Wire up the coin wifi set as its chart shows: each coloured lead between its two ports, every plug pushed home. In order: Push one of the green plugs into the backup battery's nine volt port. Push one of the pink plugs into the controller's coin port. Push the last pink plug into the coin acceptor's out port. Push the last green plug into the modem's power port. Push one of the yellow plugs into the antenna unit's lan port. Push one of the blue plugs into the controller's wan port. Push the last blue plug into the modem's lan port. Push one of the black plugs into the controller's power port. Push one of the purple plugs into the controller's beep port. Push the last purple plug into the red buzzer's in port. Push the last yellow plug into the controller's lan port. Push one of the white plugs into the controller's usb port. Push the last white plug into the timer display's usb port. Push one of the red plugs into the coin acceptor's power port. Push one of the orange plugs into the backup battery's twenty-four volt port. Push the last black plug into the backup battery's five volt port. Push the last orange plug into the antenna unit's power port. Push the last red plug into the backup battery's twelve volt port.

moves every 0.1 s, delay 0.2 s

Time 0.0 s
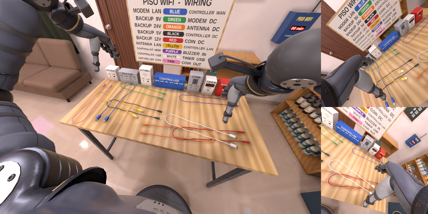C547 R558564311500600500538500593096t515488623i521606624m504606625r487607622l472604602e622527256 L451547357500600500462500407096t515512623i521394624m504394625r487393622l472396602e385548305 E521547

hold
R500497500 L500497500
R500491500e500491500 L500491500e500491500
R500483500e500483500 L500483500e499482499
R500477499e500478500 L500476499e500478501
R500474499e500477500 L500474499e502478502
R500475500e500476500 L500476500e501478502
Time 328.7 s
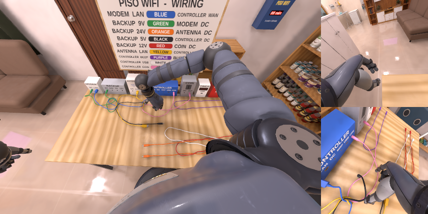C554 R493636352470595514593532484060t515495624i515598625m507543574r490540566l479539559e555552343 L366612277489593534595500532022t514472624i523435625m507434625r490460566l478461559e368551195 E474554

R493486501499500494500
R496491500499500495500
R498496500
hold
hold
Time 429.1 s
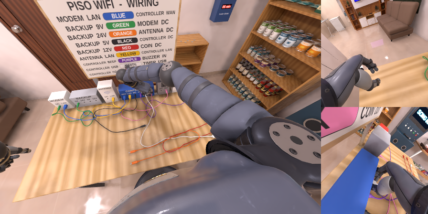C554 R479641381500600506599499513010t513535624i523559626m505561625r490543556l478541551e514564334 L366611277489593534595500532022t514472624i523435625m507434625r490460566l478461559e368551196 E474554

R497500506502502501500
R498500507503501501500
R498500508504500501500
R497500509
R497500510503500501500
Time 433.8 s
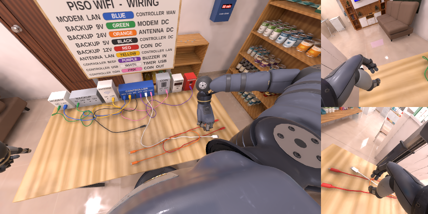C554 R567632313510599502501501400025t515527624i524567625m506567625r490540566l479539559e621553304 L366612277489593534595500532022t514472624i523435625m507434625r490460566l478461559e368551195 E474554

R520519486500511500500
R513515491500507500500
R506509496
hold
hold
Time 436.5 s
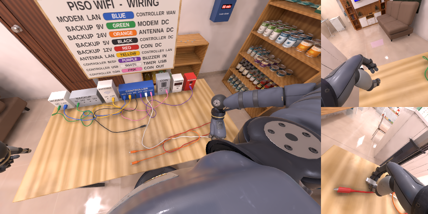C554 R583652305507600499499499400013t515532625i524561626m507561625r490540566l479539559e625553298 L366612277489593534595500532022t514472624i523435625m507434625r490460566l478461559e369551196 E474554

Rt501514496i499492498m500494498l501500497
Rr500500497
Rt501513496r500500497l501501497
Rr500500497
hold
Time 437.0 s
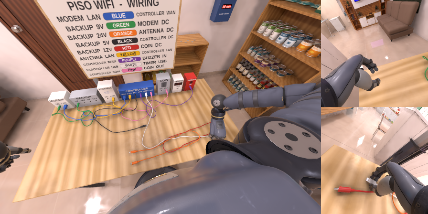C554 R583652305507600499499500400011t515534624i524560626m506560625r490540562l480539556e625553298 L366612277489593534595500532022t514472624i523435625m507434625r490460566l478461559e369551196 E474554

Rr500500497l500500498
R501501500t501516495i498491497m499493498l500500498
R501498500t502525490i497486495m499489495
R501493501t503526489r500501498l500501499
R499486502500499500500t503527488i497485494m500487494l500501499
R497480504500497500500
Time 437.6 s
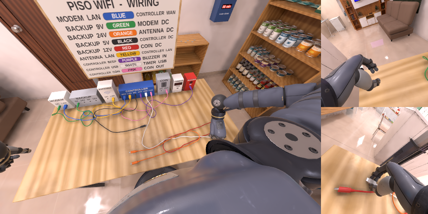C554 R583651305507600499499500400011t515534624i524559625m506560625r491540559l479540553e625553297 L366612277489593534595500532022t514472624i523435625m507434625r490460566l478461559e368551195 E474554

R493480508500493499500t503527489r499501499l500501499
R490482514500488498500
R487488519500484498500
R485493522501483498500r500501499
R485497522501482497500
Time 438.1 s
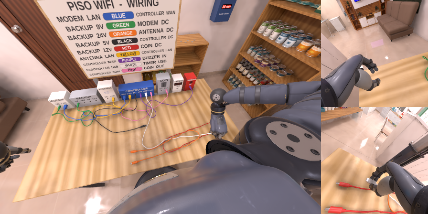C554 R581642309508600500509500400010t515534624i523559625m507560625r490541557l478541551e625553297 L366611277489593534595500532022t514472624i523435625m507434625r490460566l478461559e368551196 E474554

R485498521501482497500
R485499521501482498500
R485499522501482498500e479500526
R485499522501481498500
R485499522502481498500
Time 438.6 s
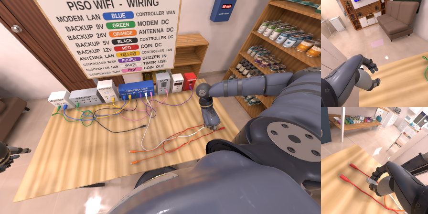C554 R573640322511599505544500410010t515534624i523559625m507560625r490542556l478542551e613555314 L366612277489593534595500532022t514472624i523435625m507434625r490460566l478460559e368551195 E474554

R485500521502482498500
R486499521502482498500
R485499521502482498500
R485499521502482498500
R486500521502482499500
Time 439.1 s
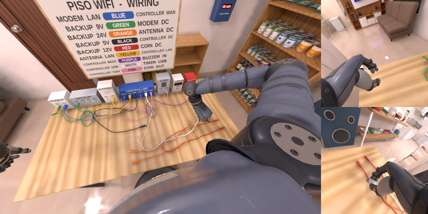C554 R566640333512599511569500428010t515534624i523559625m507560625r490542556l478542551e605556323 L366611277489593534595500532022t514472624i523435625m507434625r490460566l478461559e368551195 E474554

R486499521502482499500
R486499521502482499500
R486499521503481499500
R486500521503481499500e485496509
R486499521502482499500
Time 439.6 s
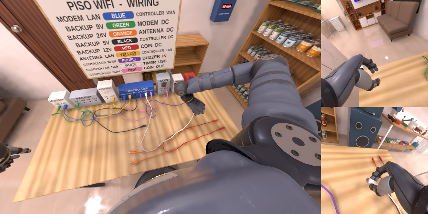C554 R558639344510598518589500455010t515534624i523559625m507560625r490542556l478542551e596556330 L366611277489593534595500532022t514472624i523435625m507434625r490460566l478461559e368551195 E474554

R486499522502482500500t504527489m498487494r500501500
R486499522503482500500
R487499521503482500500
R487499521503482500500
R487499522503483500500
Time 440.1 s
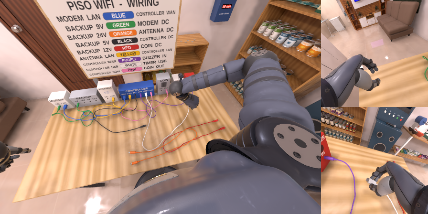C554 R551639356503597524599500487010t515534624i523559625m506559625r490543556l478542551e590555333 L366612277489594534595500532022t514472624i523435625m507434625r490460566l478461559e368551195 E474554

R487499523502484500500
R490500524501488500500
R492500523501493501500
R495499519
R497499513
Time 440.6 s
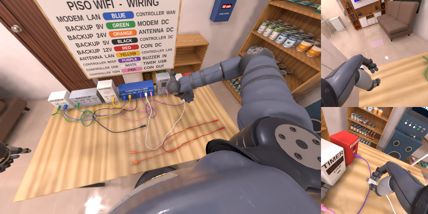C554 R544639370496596528598500517010t515534624i523559625m506559625r490543556l478542551e586553335 L366611277489593534595500532022t514472624i523435625m507434625r490460566l478461559e368551195 E474554

R498500506
hold
R501500500
hold
hold
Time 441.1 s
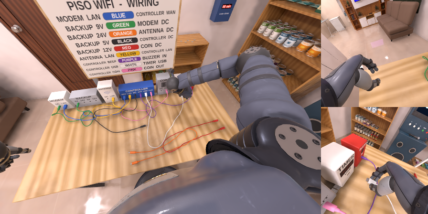C554 R542639375494596528598500518010t515534624i523559625m506559625r490543556l478542551e585553336 L366611277489593534595500532022t514472624i523435625m507434625r490460566l478461559e368551195 E474554

hold
R499501506497499503500
R498502513493499506500
R498503519489499509500
R498504522487499511500
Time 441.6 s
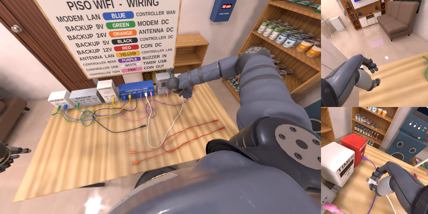C554 R542639376492596525598504519010t515534624i523559625m506559625r490543556l478542551e586553335 L366612277489593534595500532022t514472624i523435625m507434625r490460566l478461559e368551195 E474554

R498505524487498511500
R497504523488497511500
R497502519492498508500
R498501515496499504500
R497500511
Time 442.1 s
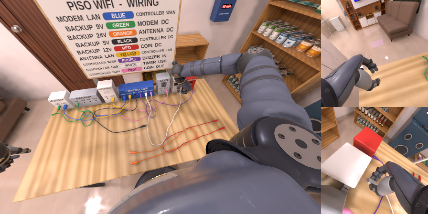C554 R540641387473596503595526519010t515534624i523559625m506559625r490543556l478542551e585554335 L366611277489593534595500532022t514472624i523435625m507434625r490460566l478461559e368551195 E474554

R497500508
R498500507t502527489e493498503
R499500507
R499499506
R499500507
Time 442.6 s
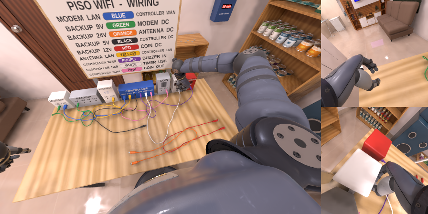C554 R539642392471596501594528519010t514534624i523559625m506559625r490543556l478542551e582555337 L366611277489593534595500532022t514472624i523435625m507434625r490460566l478461559e368551195 E474554

hold
R498500506t506527489
hold
hold
R499500503
R499500500t508528489
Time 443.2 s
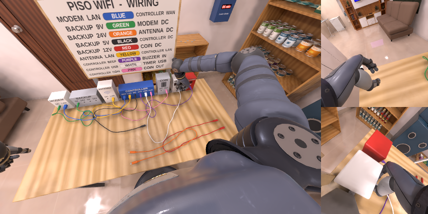C554 R539642393471596501594528518010t512534624i522558625m505559625r490543556l478542551e581555338 L366611277489593534595500532022t514472624i523435625m507434625r490460566l478461559e368551196 E474554

R500500497
R501500494
R502500490
R503499487
R503498484502501501500
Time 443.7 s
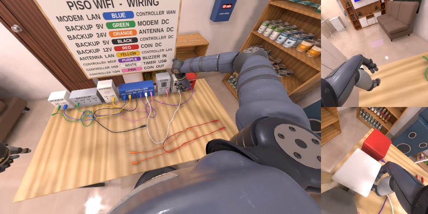C554 R540642390471596501594528519010t515534624i523559625m506559625r490543556l478542551e584554336 L366611277489594534595500532022t514472624i523435625m507434625r490460566l478461559e368551195 E474554

R504498482504501501500
R505496478508503502500t503528488
R505494475512504503500
R504494475512504503500
R503495480510503502500
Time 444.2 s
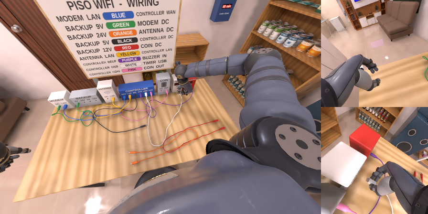C554 R541640380469594514594529519010t515534624i523559625m506559625r490543556l478542551e594553331 L366611277489594534595500532022t514472624i523435625m507434625r490460566l478461559e368551195 E474554

R502497489506501501500
hold
hold
hold
hold
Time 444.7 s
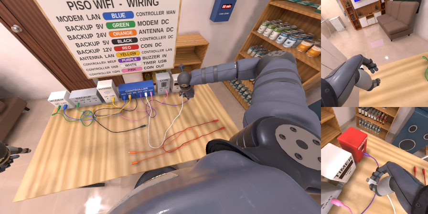C554 R542638375467592524594528519010t514534624i523559625m506559625r490543556l478542551e598553328 L366611277489593534595500532022t514472624i523435625m507434625r490460566l478461559e368551195 E474554

R499502508496499499500
R497504517492498498500
R495505526489498497500
R493505529487497497500e469499517
R494504527489497497500
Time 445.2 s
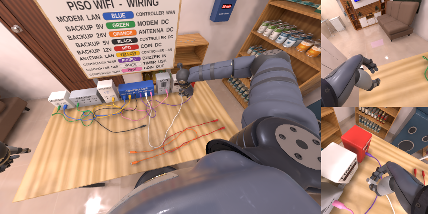C554 R541640379469594516594528519010t514534624i523559625m506559625r490543556l478542551e595553330 L366611277489593534595500532022t514472624i523435625m507434625r490460566l478461559e368551195 E474554

R495502522493498498500
R497501515497499499500
R498500510
R499500508
R499500507
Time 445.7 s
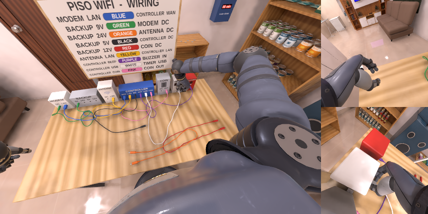C554 R539642390472596501594528518010t514534624i523559625m506559625r490543556l478542551e583554337 L366612277489594534595500532022t514472624i523435625m507434625r490460566l478461559e368551195 E474554

R499500506
R498500506
R498500506
hold
hold
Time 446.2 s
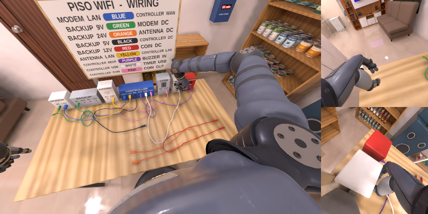C554 R539642393472596501595527518010t513534624i522559625m505559625r490543556l478542551e580555338 L366612277489593534595500532022t514472624i523435625m507434625r490460566l478461559e368551196 E474554

hold
Rt507528488i499486495
R498499505501501501500
R498500505501503501500
R497500506501504501500
R496500507502503501500
R496499509504501501500
